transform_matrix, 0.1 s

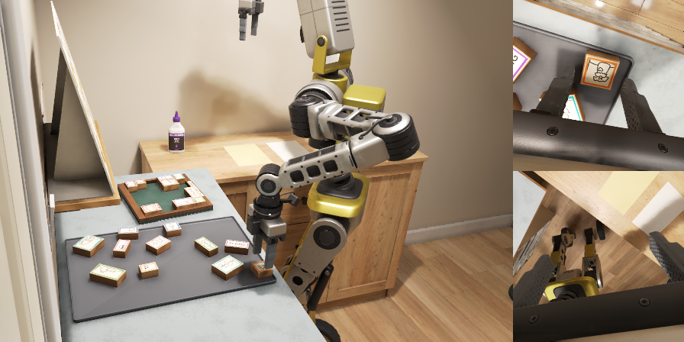R 386 -253 451, 0 0 -100, 0 -100 0, 110. L 73 460 57, 0 0 -100, -70 72 0, 54. Base. Camera -180 1444 756, 25 -87 -42, -95 -31 7
right matrix: 1.000 -0.001 0.000 0.386 -0.001 -1.000 0.000 -0.253 0.000 0.000 -1.000 0.451; gripper: 0.110
left matrix: -0.716 -0.699 0.003 0.073 -0.699 0.716 -0.004 0.460 0.001 -0.005 -1.000 0.057; gripper: 0.054
base: 0.000 0.000 0.000

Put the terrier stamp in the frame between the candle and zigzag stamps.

right matrix: 1.000 -0.001 0.000 0.387 -0.001 -1.000 0.000 -0.253 0.000 0.000 -1.000 0.451
left matrix: -0.715 -0.699 0.001 0.073 -0.699 0.715 -0.004 0.461 0.002 -0.004 -1.000 0.050
